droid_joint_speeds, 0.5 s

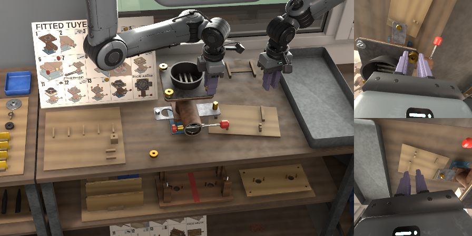R joints 17 68 -94 125 -24 -54 97, 99 -271 998, 0 0 -100, -24 97 0, 18. L joints -4 6 -66 98 -58 -91 -145, 102 -71 1006, 0 0 -100, -100 -3 0, 26. Torso joints 736. Base. Camera -1114 289 2075, 71 -15 -69, -17 -98 4

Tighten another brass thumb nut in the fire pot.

[0.00, 0.00, 0.00, 0.00, 0.00, 0.00, 0.00, 0.81, 0.02, -0.07, 0.05, -0.06, -0.40, -0.01, -0.47, 0.56, 0.000, 0.000, 0.000, 0.000]
